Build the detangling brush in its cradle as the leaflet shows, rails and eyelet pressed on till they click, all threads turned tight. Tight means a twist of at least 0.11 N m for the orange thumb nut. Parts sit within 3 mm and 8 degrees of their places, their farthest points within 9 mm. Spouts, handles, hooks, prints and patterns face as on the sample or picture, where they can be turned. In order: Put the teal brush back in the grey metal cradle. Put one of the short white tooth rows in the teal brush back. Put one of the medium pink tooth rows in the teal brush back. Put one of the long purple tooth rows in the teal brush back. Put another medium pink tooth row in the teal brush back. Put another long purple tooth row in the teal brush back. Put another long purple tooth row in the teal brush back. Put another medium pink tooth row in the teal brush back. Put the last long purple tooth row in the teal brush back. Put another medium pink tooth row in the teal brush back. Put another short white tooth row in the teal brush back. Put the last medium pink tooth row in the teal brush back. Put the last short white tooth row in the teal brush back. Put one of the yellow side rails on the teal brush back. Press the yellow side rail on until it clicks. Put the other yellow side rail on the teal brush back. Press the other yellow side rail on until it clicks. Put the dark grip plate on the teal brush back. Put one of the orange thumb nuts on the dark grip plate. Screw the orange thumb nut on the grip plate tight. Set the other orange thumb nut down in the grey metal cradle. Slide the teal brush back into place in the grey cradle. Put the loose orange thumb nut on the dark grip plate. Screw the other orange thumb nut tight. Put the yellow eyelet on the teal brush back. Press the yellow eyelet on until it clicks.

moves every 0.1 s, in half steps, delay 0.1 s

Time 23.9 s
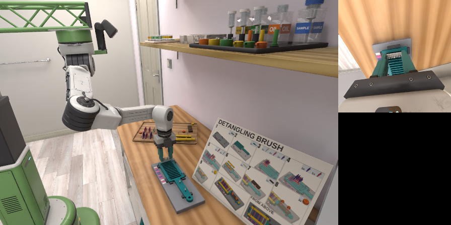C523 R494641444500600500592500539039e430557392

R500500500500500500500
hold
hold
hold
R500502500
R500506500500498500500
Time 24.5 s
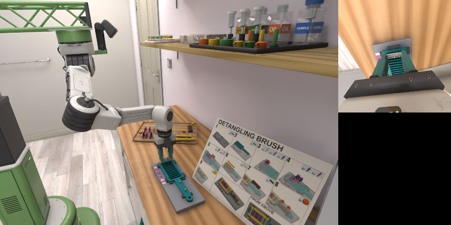C523 R494642444500600500592500539039e430557393

R500512500
R500516500
R500514500
R500510500
hold
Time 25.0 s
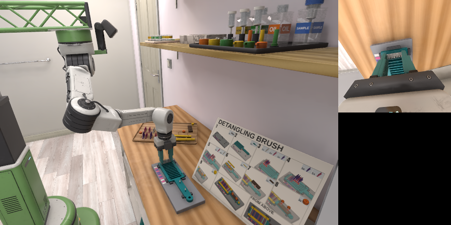C523 R494645444500600500592500540039e430559393

hold
R500500500500500500510
R500500500500500500508
hold
hold
R500496500
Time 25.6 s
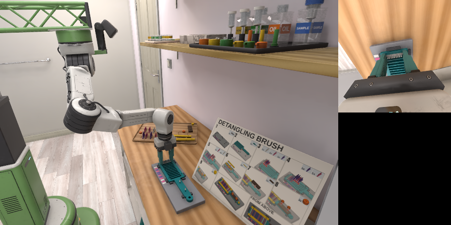C523 R494645444500600500592500540049e430559393

R500484500
R499470502
R494458514500496500500
R488456535500488500504e513474496
R484470565500480500500e531484507
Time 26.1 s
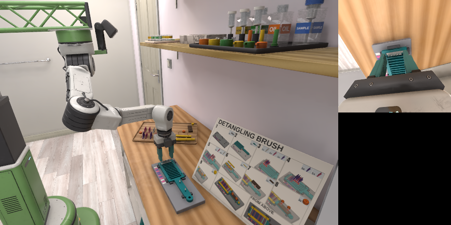C523 R493639446500600500591500542047e431555392

R481488589500472500500e546502520
R482498608501466502500e560516532
R486500613501464502500e573518543
R490500614500464500500e578518550
R489500616500466500500e580518559
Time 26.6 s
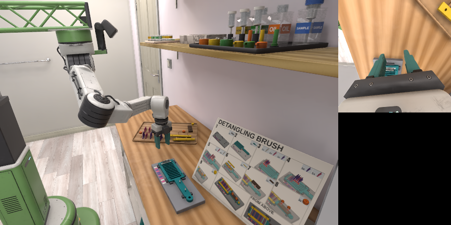C523 R489636471500600500576500565051e447558401

R485500615500466500500e575520563
R478500613502464499500e573516570
R466500608502464499500
R454498604500464500500
R438498594500466500500
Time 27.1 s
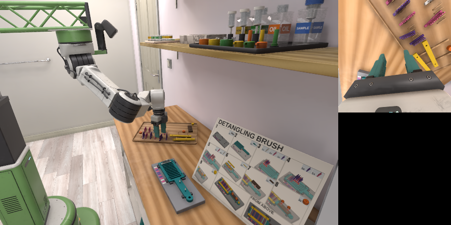C523 R483636500500600500551500586051e465563420

R428500580500466500500e540518565
R427506562500470500500e529520554
R436514544500476500500e519520542
R450528528502484501500
R465534517502488501500
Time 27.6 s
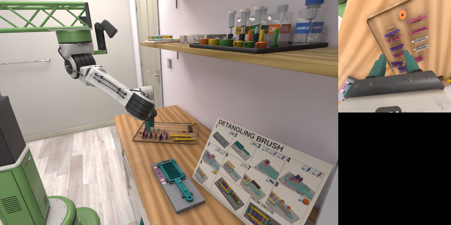C523 R466638517500600499527500596051e472569433

R483532507500494500500
R494522502
R499512498
hold
hold
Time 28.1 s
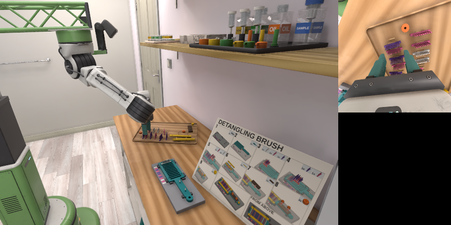C523 R462644518500600500524500597051e471572434

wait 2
R503498503500494500500
R504500507500488500500
R504510505500490500500
R503518503500494500500
R501522502500496500500
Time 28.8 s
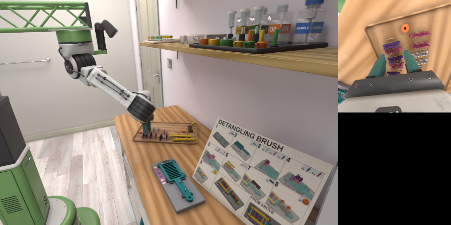C523 R463646519500600500518500598051e472572435

R500522500
R498514499
hold
hold
R500498500500500500485
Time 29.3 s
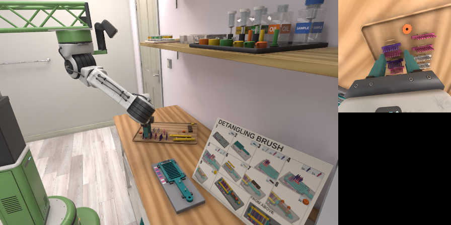C523 R463649519500600500516500599051e471573436

hold
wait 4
R500500500500500500494
hold
R500498500
R500486500e506490498
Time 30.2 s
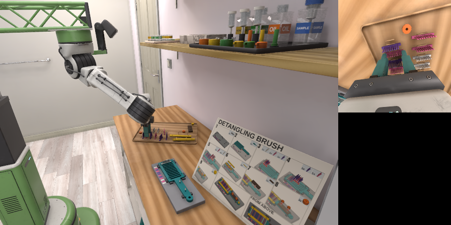C523 R463649519500600500516500599039e471573436

R502470499e510482497
R511452495500504500500e509472489
R523440487500510500500e506466479
R548440471500518500500e500458465
R568452455500526500500e489458451
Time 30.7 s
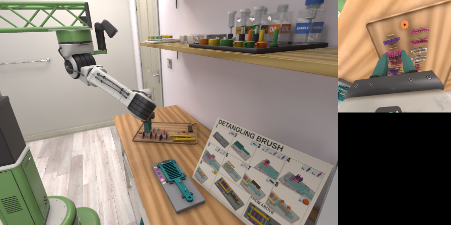C523 R467638517500600500521500598039e473566431

R575472436500530500500e476466440
R571488424500534500500e464476436
R561498413500534500500e452482431
R550500403500534500500e446482431
R536500397500534500500e438484431
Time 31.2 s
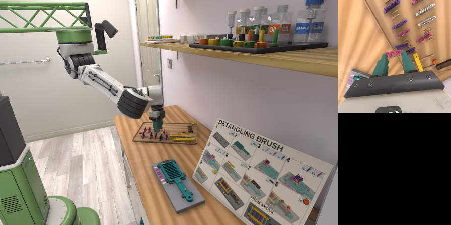C523 R484633499500600500548500588039e463559414

R527500394499534498500e432484433
R520500392499534498500e429484438
R513500392498534501500e426486441
R509498391498536501500e426484447
R509498391500534500500e428482455
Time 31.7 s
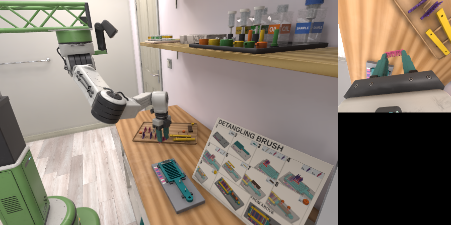C523 R490633471500600500573500569039e444555398

R512500394500534500500e432486462
R513500398500532500500e441486470
R515508412498528501500
R517514430498522501500
R515526454500516500500
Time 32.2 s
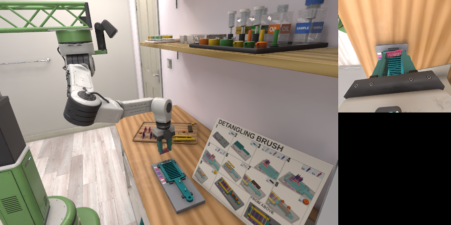C523 R493634447500600500588500547039e432552392

R510534470500510500500
R504532486
R501522496500502500500
hold
R500502500
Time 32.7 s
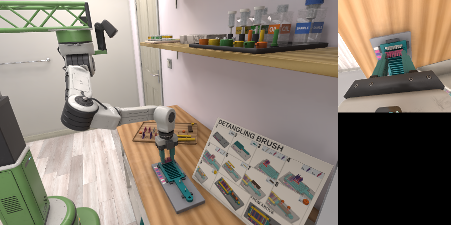C523 R496641439500600500592500539039e429557392

hold
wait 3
R500502500
R498506501
R498512501
R500516500
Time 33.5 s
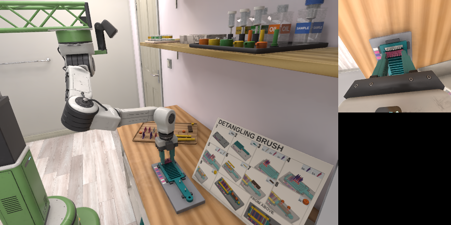C523 R496643439500600500592500540039e429557392

R500514500e501506502
R500510500499500498500e502502501
R500506500
hold
hold
R500502500500502500510
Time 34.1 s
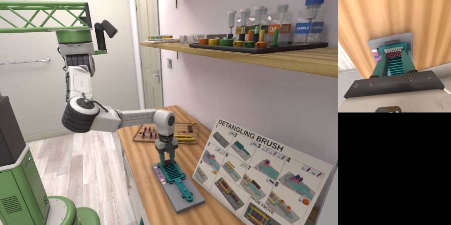C523 R496645440500600500592500540039e429558393

R500502500500502500508
R500502500500500500500
hold
hold
hold
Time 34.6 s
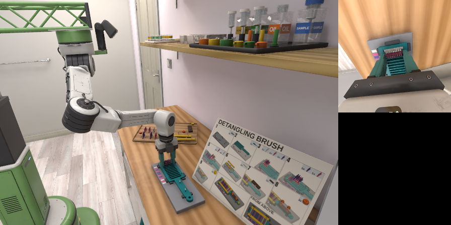C523 R496645440500600500592500539047e429558393

R500490500
R500476500
R498464507500496500500
R499456523500490500500
R501462546500482500504
R500478571500472500500e544488514
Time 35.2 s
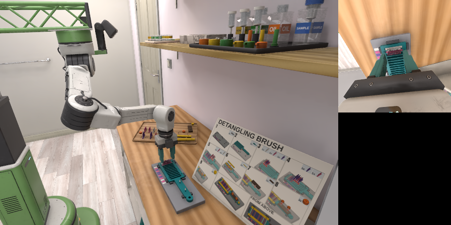C523 R496637443500600500590500544047e431554392

R501494585500464500500e555498523
R500500592500462500500e561502530
R499500592500462500500e563506535
R499500592500462500500e564506539
R499500594500462500500e565506543
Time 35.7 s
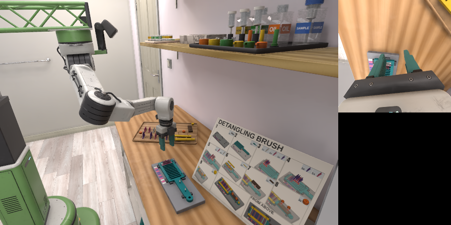C523 R496636465500600500572500570051e447555400

R499500594500462500500
R501498594500462500500
R500498592502460499500
R500500592501460502500e562502559
R499500592500462500500e562502567
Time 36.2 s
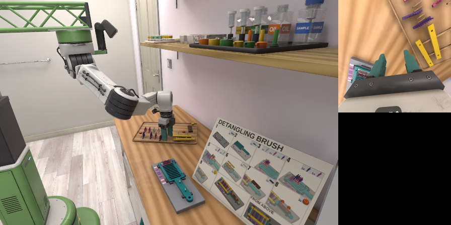C523 R496636490500600500543500590051e464556415

R500500590500464500500e558500568
R499504582502466499500e549502565
R501512566500472500500
R499526546500480500500
R500530527500490500500
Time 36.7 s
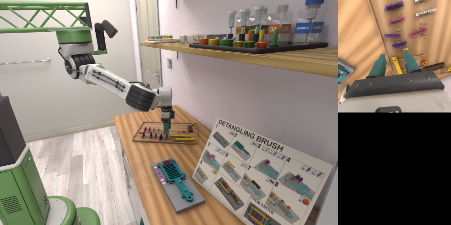C523 R496638510500600500515500599051e475558431

R499526511502496499500
R501514504
R500506500
hold
hold
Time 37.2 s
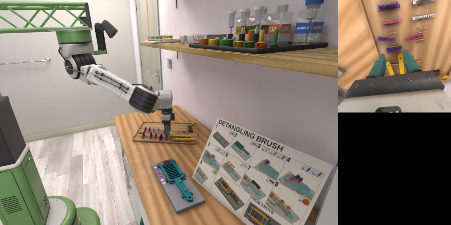C523 R496643513500600500511500599051e475561432

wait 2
R499506498
R499512498
R500522500
R501526502
R500524500
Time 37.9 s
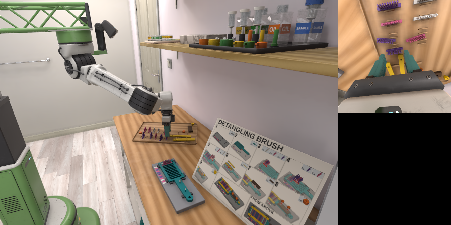C523 R495646513500600500511500599051e475563433

R498516501
R500508500
R500502500
hold
R499500498500500500485
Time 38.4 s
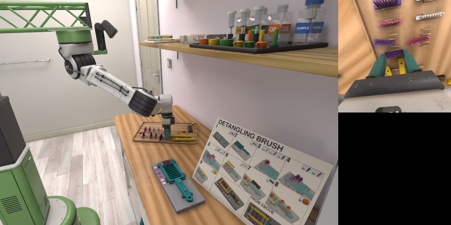C523 R495649513500600500511500599051e474565433

hold
hold
hold
hold
hold
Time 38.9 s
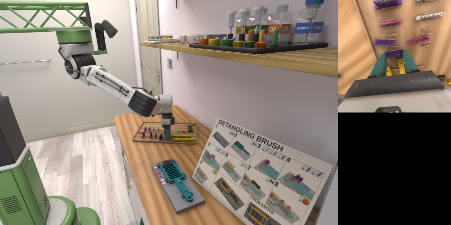C523 R495649512500600500511500599039e474565433

R500498500500500500494
hold
R500496500
R500486500
R499470498e507476496
R498450488498504501500
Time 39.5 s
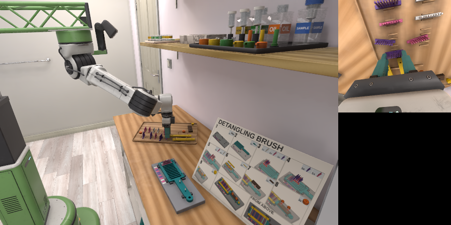C523 R495646512500600500511500599039e475562432

R500438473500512500500
R500440446500522500500
R500452423501530502500
R501472412501534502500e452480429
R500490408500536500500e446486433
